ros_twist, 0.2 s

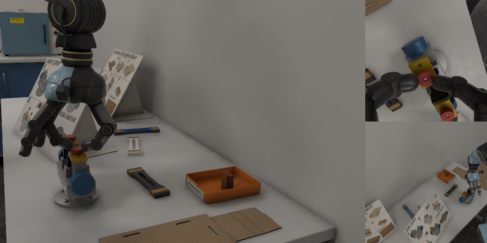R 602 143 139, -6 0 -100, -99 -13 6, 17, tips 0 -22 158, 30 96 176, 0 18 161, -30 95 176. Base. Camera 955 -534 399, -18 95 -26, 98 19 2

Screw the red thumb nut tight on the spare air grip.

twist: {linear: {x: 0.000, y: 0.000, z: 0.000}, angular: {x: 0.00, y: 0.00, z: 0.00}}
gripper: {position: 0.019}
thumb: {thumb_x: 0.000, thumb_y: -0.040, thumb_z: 0.015}
index: {index_x: 0.000, index_y: 0.007, index_z: -0.008}
middle: {middle_x: 0.000, middle_y: 0.070, middle_z: 0.030}
ring: {ring_x: 0.000, ring_y: 0.010, ring_z: -0.003}
cmd_vel: {linear: {x: 0.000, y: 0.000}, angular: {z: 0.00}}
